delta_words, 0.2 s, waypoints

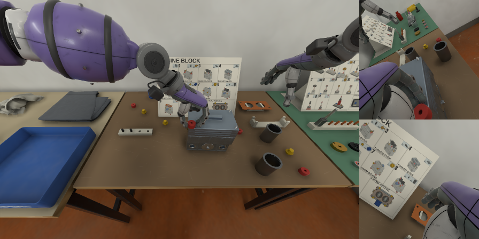R 319 220 353, 0 100 0, 0 0 100, 96, tips 15 -20 119, 21 113 120, 4 114 121, -12 115 117. L 42 289 274, 0 100 -4, -98 -1 -18, 30, tips 16 -24 124, 24 -68 125, 7 -69 125, -10 -40 63. Base. Head 0 45. Camera 1263, 0 71 71, 100 0 0

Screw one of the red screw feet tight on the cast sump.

R right 0t500501500i500500499m500499500r500500500 L up 1 tipaway 1 ccw 17 close 1t499500500i500500500m500500500r500500501 E500499
